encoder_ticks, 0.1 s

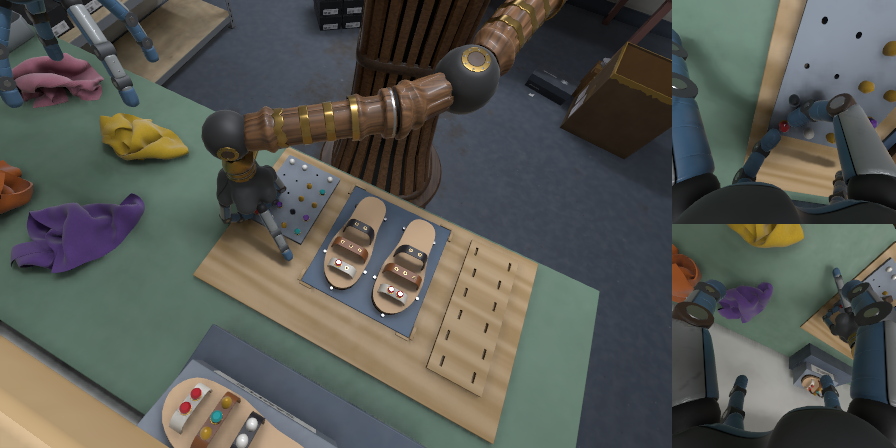R joints 93 92 -68 110 95 -95 -43, 555 -608 350, 28 1 -96, 47 87 14, 195, tips 0 -110 179, 109 0 179, 0 109 179, -109 0 179. L joints -25 79 -88 49 80 -85 27, 610 -371 26, -1 1 -100, -68 74 1, 21, tips 0 21 163, 146 0 158, 0 -20 162, -146 0 157. Torso joints 266. Camera 945 -174 743, -42 0 -91, -13 99 6
3108,3096,1279,3295,3129,971,1558,195,0,-110,179,109,0,179,0,109,179,-109,0,179,1759,2947,1049,2605,2962,1084,2357,21,0,21,163,146,0,158,0,-20,162,-146,0,157,266

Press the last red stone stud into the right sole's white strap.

3107,3096,1279,3295,3129,971,1558,195,0,-110,179,109,0,179,0,109,179,-109,0,179,1759,2943,1049,2604,2958,1090,2357,13,0,16,163,146,0,158,0,-16,163,-147,0,157,266
